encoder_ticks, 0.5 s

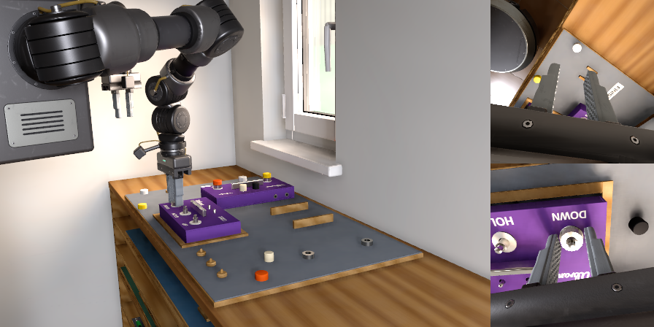R joints 99 -13 -124 96 -53 6 -155, 420 45 63, -1 0 -100, 12 99 0, 29. L joints 129 51 -126 118 -76 19 70, 450 375 263, 0 0 -100, 99 14 0, 30. Torso joints 757. Base. Camera -218 -1070 420, 60 77 -21, 78 -62 -4
3176,1899,641,3140,1440,2112,283,29,3516,2629,616,3396,1189,2262,2848,30,757,0,0,2048

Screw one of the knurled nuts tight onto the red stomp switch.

3125,1927,713,3129,1350,2075,760,0,3517,2631,616,3397,1189,2261,2848,30,757,0,0,2048
